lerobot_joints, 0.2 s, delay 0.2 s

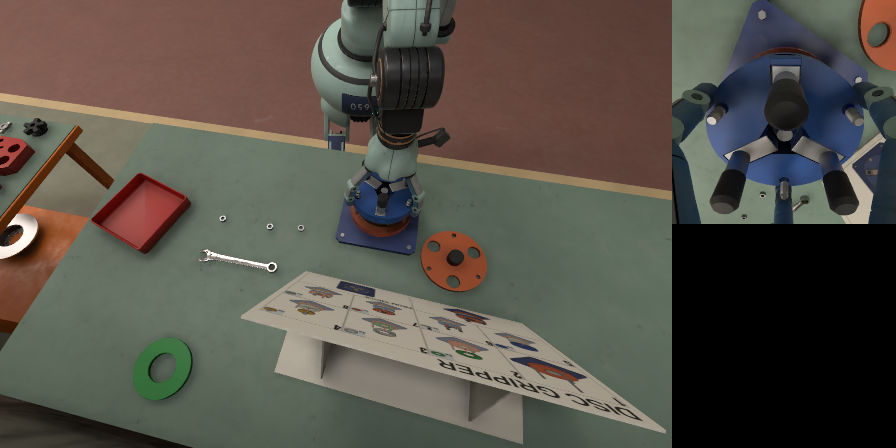R joints -1 20 103 0 48 13, 463 6 98, -1 0 -100, 98 -21 -1, 125, tips 0 -70 148, 61 35 147, -62 35 147. Torso joints 224. Base. Camera 817 -82 614, -48 -1 -88, 1 100 -2
{"j1.pos": -0.8, "j2.pos": 19.7, "j3.pos": 102.7, "j4.pos": -0.3, "j5.pos": 48.0, "j6.pos": 13.0, "grip.pos": 88, "thumb_x.pos": 0.0, "thumb_y.pos": -69.7, "thumb_z.pos": 147.6, "index_x.pos": 61.4, "index_y.pos": 35.0, "index_z.pos": 146.9, "middle_x.pos": -61.8, "middle_y.pos": 34.9, "middle_z.pos": 147.1, "t1.pos": 223.9, "forward.pos": 0.0, "left.pos": 0.0, "turn_left.pos": 0.0}

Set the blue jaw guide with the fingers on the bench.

{"j1.pos": -0.8, "j2.pos": 15.5, "j3.pos": 100.0, "j4.pos": -0.3, "j5.pos": 54.7, "j6.pos": 13.0, "grip.pos": 78, "thumb_x.pos": 0.0, "thumb_y.pos": -32.9, "thumb_z.pos": 146.9, "index_x.pos": 12.7, "index_y.pos": 7.1, "index_z.pos": 140.8, "middle_x.pos": -13.4, "middle_y.pos": 7.7, "middle_z.pos": 142.0, "t1.pos": 224.2, "forward.pos": 0.0, "left.pos": 0.0, "turn_left.pos": 0.0}
